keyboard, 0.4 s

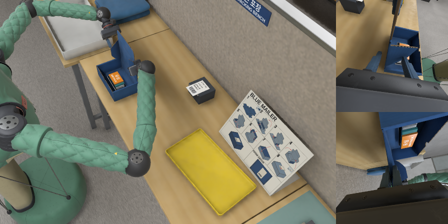R -177 1248 1268, -40 62 68, -86 1 -52, 7. L -286 1252 1437, 40 62 -68, -87 3 -48, 56. Base. Camera 1421, 1 79 61, 100 -1 0

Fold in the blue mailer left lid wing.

R> x7 L> d12 r1 s14 x56
